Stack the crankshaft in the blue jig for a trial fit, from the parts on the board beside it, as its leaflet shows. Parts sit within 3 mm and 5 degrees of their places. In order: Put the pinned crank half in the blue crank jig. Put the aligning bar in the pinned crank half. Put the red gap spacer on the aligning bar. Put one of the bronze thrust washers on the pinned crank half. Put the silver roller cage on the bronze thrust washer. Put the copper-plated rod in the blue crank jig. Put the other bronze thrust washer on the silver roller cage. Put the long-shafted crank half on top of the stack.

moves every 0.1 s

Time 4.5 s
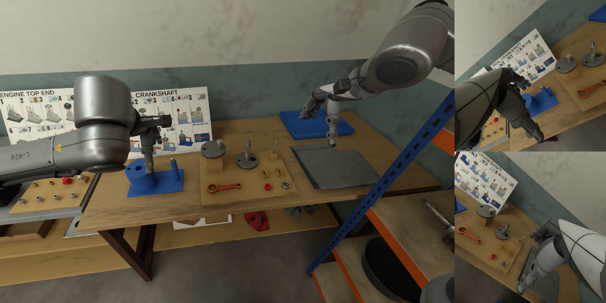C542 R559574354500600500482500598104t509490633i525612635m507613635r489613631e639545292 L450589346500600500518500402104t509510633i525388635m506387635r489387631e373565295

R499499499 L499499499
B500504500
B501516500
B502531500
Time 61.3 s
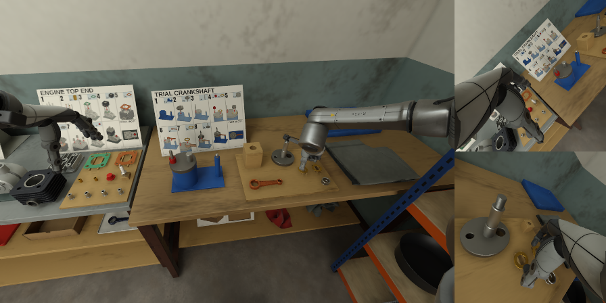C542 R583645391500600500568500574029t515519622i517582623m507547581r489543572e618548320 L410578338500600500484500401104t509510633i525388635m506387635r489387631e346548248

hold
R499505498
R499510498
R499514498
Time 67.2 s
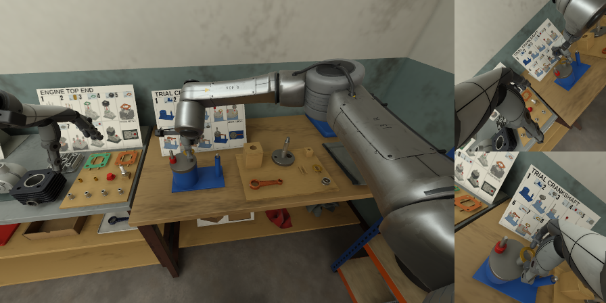C542 R465619383493600500487499599020t516525622i517574624m507548569r489546561e555543344 L410578338500600500484500401104t509510633i525388635m506387635r489387631e346547248

Rt499504500m500499504r500499503
Rt499504500i501496499r500499502
Rt499504499r500499502
R502499500t499504499m500500501
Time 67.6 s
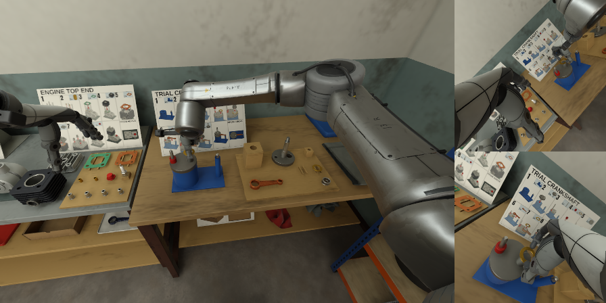C542 R465619383493600500488499599019t515525623i518574624m507548572r489545564e555543344 L410578338500600500484500401104t509510633i525388635m506387635r489387631e346547248

R503499499t499504499
Rt499504499
Rt499504499
Rt499504499
Rt499504499
R501500499t499504499
R501502498499500501500t499504499
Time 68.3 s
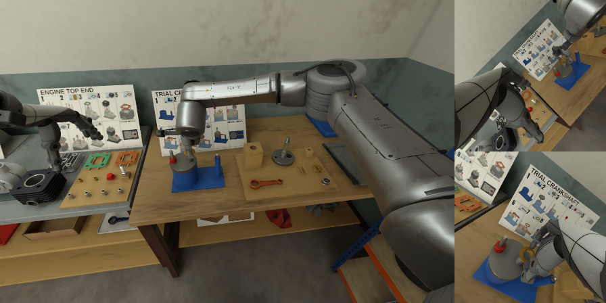C542 R465619383493600500488499599019t515525623i518574624m507548573r489545565e555543344 L410578338500600500484500401104t509510633i525388635m506387635r489387631e346547248

R500503498t499504499
R501504498t499504499
R501504499t499504499
R501501499t499504499
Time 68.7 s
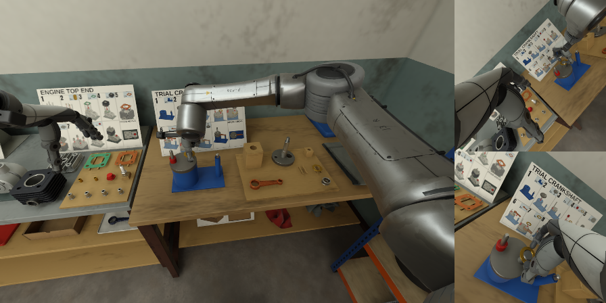C542 R465621383492600499488500599019t515525623i518574624m507548573r489545565e555545344 L410578338500600500484500401104t509510633i525388635m506387635r489387631e346547248

R501499499t499504499
Rt499504499
Rt499504499
R501503499t499504499
R501509499t499504499
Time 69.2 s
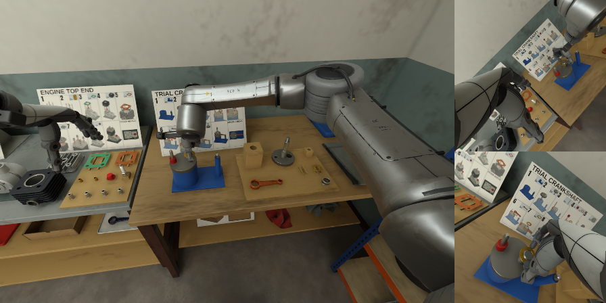C542 R465622383492600500488500599019t515525623i518574624m507548573r489545565e555545344 L410578338500600500484500401104t509510633i525388635m506387635r489387631e346547248

R501514499500499501500t499504499
R501516499t499504499
R502513499t499504499
Rt499504499
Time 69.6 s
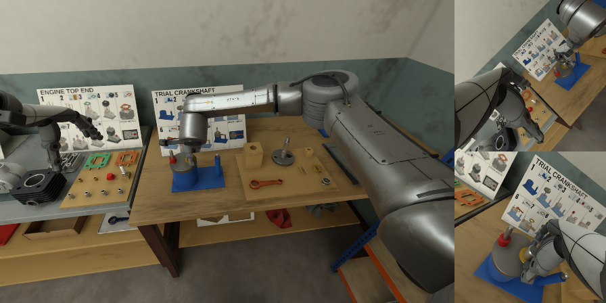C542 R465629383492600499487500599019t515525623i518574624m507548573r489545565e555549344 L410578338500600500484500401104t509510633i525388635m506387635r489387631e346547248

Rt499504499
Rt499505499i500496499
Rt499505498i500495498m500500499r500500499
Rt499506498m500500498r500501498
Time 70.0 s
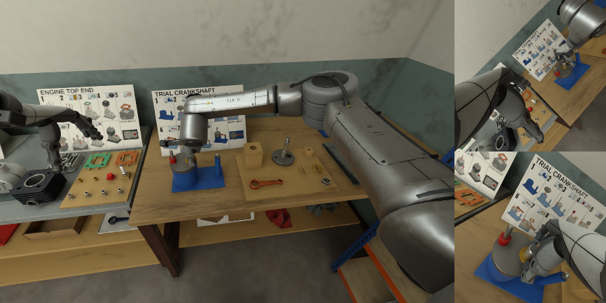C542 R465629383492600499487499599019t515525623i517574624m507548573r489545565e555549344 L410578338500600500484500401104t509510633i525388635m506387635r489387631e346547248

Rt499506498
R500499498t499504499i501496499
Rt499504499m500500501r500500501
Rt499504500
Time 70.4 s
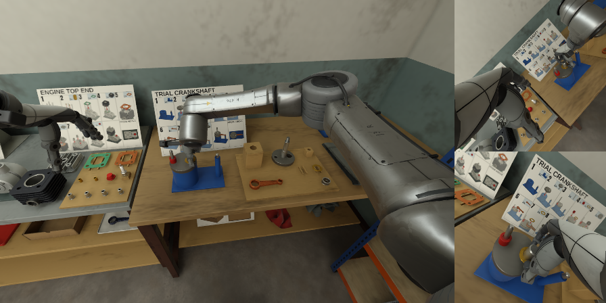C542 R465629383492600499487499599019t516525622i518574624m507548571r489545564e555549344 L410578338500600500484500401104t509510633i525388635m506387635r489387631e346547248

Rt499503499r500499501
Rt499504499m500500501
Rt499503499
Rt500501500i500499500
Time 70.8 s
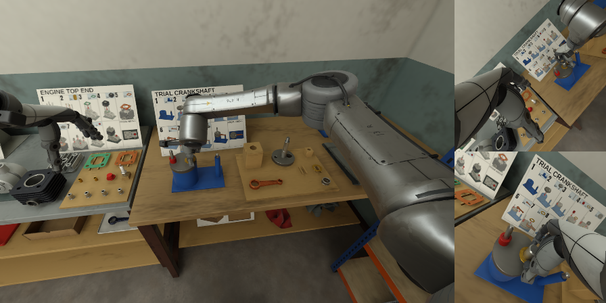C542 R465629383492600499487499599019t516525622i518574624m507548572r489545564e555549344 L410578338500600500484500401104t509510633i525388635m506387635r489387631e346547248

R501500499t500499500i500501500m500500499r500501500
Rm500500499
Rt500498500i500502500
hold
Rt499496500i499503500m500500501
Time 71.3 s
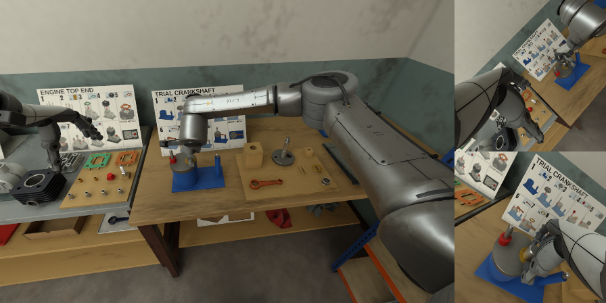C542 R465629383492600499487500599022t515524622i517576624m507548571r489546564e555549344 L410578338500600500484500401104t509510633i525388635m506387635r489387631e346547248

Rt499495500i499506500m500500503r500499502
Rr500498504
Rt500498500i500503499m500500504r500499505
R501498500m500498508r500499504
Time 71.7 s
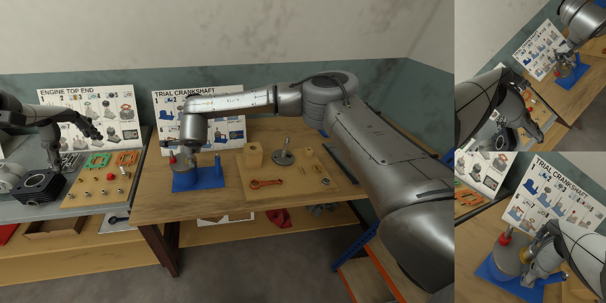C542 R465629383492600499487499599029t515519622i517582624m507548573r489544568e555549344 L410578338500600500484500401104t509510633i525388635m506387635r489387631e346547248

R500491500m500499509r500500503
R500482499500500499500m500499509
R500468499500500496500m500501505
R501458499500500494500m500501500
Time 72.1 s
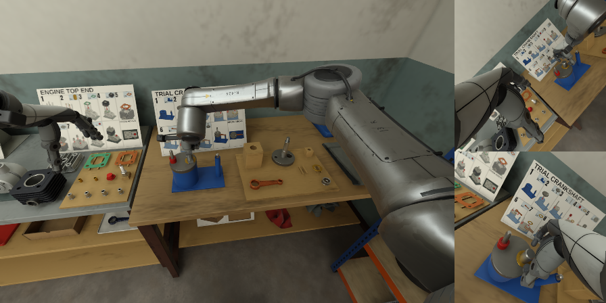C542 R465621382494600499487500599028t515520622i517582623m507546583r489544571e554544344 L410578338500600500484500401104t509510633i525388635m506387635r489387631e346547248

R501461499501500495500m500501497
R501472499501500496500
R501485500
hold
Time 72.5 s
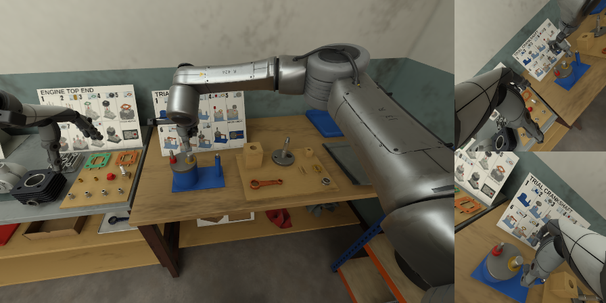C542 R465609383500600500487500599029t515520622i517582623m507547580r489544571e553536343 L410578338500600500484500401104t509510633i525388635m506387635r489387631e346548249

hold
R501499499
hold
Rt499498503i500504505m500500505
Rt498490509i502514511m499505524
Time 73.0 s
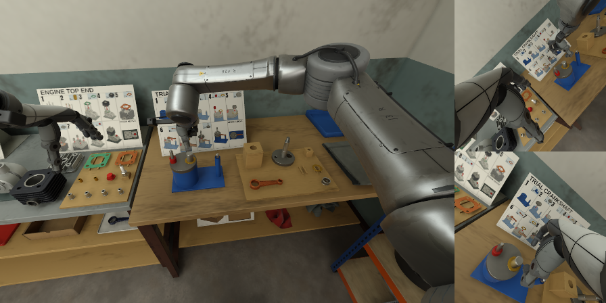C542 R465609383500600500487500599031t514518624i517584626m507547583r489544571e553536343 L410578338500600500484500401104t509510633i525388635m506387635r489387631e346547248

Rt496479511i503524511m499529546
Rt495476508i505524506m500556548
Rt497481502i506512502m501554530
Ri506506500m502539509
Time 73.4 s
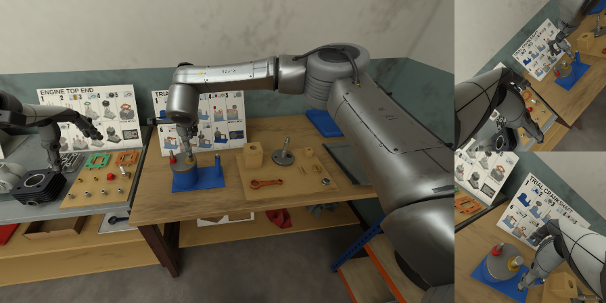C542 R465609383500600500487500599096t509493634i523610635m506601636r489544571e553536343 L410578338500600500484500401104t509510633i525388635m506387635r489387631e346547248

Rt499496499m501517500
hold
R503499499t500503501i501500500m500498500
R511501499t501508501i500497500m500493500
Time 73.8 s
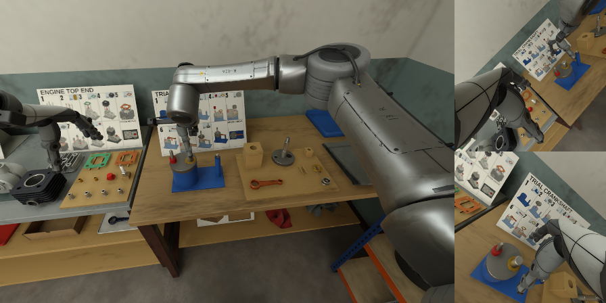C542 R466609383500600500487500599102t509492634i526610636m507610635r489544571e553536343 L410578338500600500484500401104t509510633i525388635m506387635r489387631e346547248

R521503498t502510501i500494500m500489500
R536506497t502510500i500492500m500489500
R548509497t501508500i500495499m500489500
R555511497t501508500i500494499m500489500
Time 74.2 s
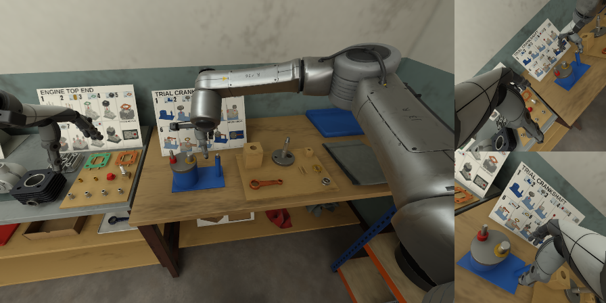C542 R479612382500600501487499599080t511503634i525601636m507598635r489544571e566536342 L410578338500600500484500401104t509510633i525388635m506387635r489387631e346547248

R556511496t502509500i500493499m500489500
R556511496t501509500i500490500m500489500
R556511497499501500500t501508500i500490500m500495500
R556511497t501508500i500489500m500495500
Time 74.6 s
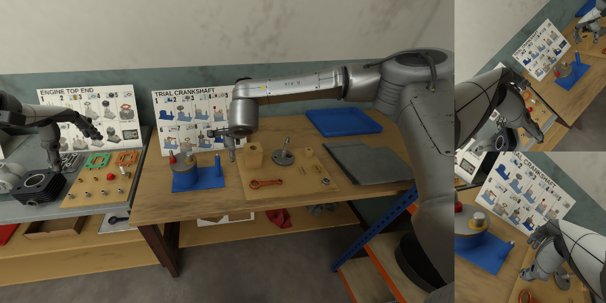C542 R505618380499600500487500599056t513514634i525589636m507585635r489544571e587537337 L410578338500600500484500401104t509510633i525388635m506387635r489387631e346547248

R556511497t500500499i500500499m500498500
R557511496t500505499i500499500m500494499r500500499
R557511496t500500499i500498500m500499500r500500501
R556511497t501503500i500495500
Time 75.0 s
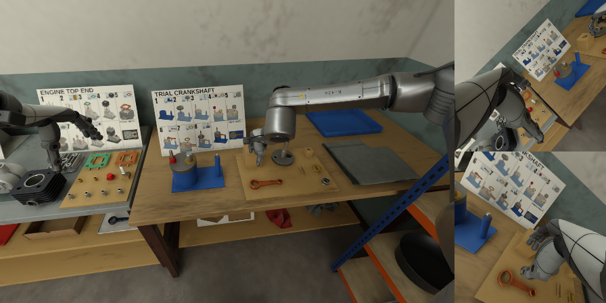C542 R529623379499600500487500599049t513518633i525585635m507581635r489544571e607537328 L410578338500600500484500401104t509510633i525388635m506387635r489387631e346547248

R555511497t500500501i501500500m500501500
R555511496t500505500i500499500m500498500r500500499
R556511496t500500501i500499500m500501500r500499500
R556511497t500503500m500499500e527496472
